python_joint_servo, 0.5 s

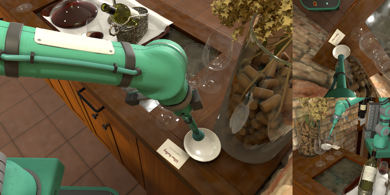R joints 77 -2 19 97 -14 53 -8, 190 -546 89, 9 -33 -94, 99 12 5, 40. Torso joints 500. Camera -121 -445 680, 59 6 -80, 3 -100 -5
arm.servo_j([1.340, -0.028, 0.327, 1.693, -0.236, 0.933, -0.132])
arm.gripper.move(0.040)
torso.move(0.500)

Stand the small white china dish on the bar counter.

arm.servo_j([1.325, 0.033, 0.336, 1.658, -0.237, 0.914, -0.239])
